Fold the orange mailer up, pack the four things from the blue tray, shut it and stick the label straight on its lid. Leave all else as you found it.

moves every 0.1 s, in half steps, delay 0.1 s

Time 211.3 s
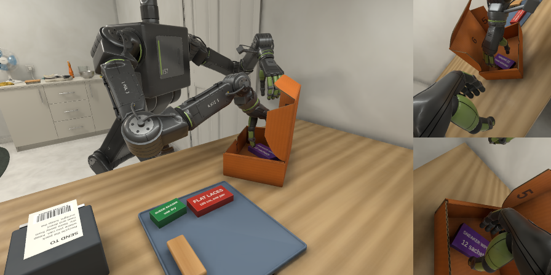C522 R544572424505599491588500548062t515508624i521585625m504586626r487586622l472588609e463547374 L559546473500600499480501598053t515487625i521419626m504419625r488418621l473416609e541534561

R475434481500516500500t500492500i500507500m500507500r500507500l500506498
R466462467500526500500t500493500l500505498
R459484457500532500500
R453494449500536500500i500501500
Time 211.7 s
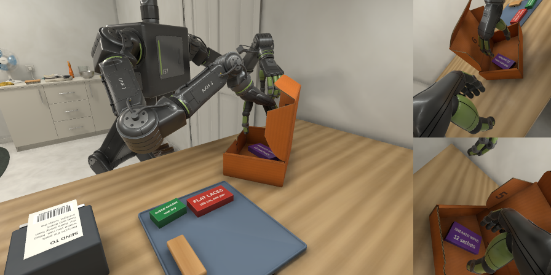C522 R538562418504599489595500532077t515501625i521592625m504592626r487593622l473592608e460544369 L559546473500600499480501598053t515487625i521419626m504419625r488418621l473416609e541534561

R452498448500538500500
R451498446500538500500
R454498447500536500500
R454498447500536500500
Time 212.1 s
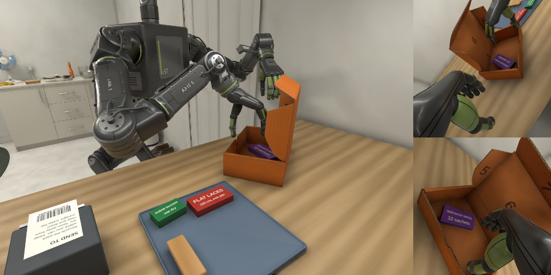C522 R528562406501599489600499503077t515500624i521593625m504593626r487593622l473591608e449544365 L559546473500600499480501598053t515487625i521419626m504419625r488418621l473416609e541534561

R454498447500538500500
R453498445501538502500
R455498444501536502500
R459498442498536501500e458480482
